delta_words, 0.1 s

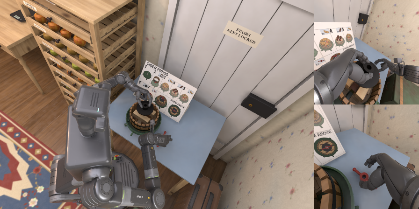R 184 1150 501, 7 87 49, 99 0 -13, 56, tips 15 11 124, 23 82 125, 6 82 125, -10 40 66, -21 39 60. L 51 990 636, 26 56 -79, -95 1 -30, 31, tips 15 -24 124, 23 -70 125, 6 -69 125, -10 -43 56, -22 -42 51. Base. Camera 1225, 11 83 54, 99 -13 0

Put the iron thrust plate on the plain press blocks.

R right 0 open 1t500499500i500500500r500500501l500500500 L down 13 close 15t507458481i498523492m499521492r500500500l501501501 B500500500
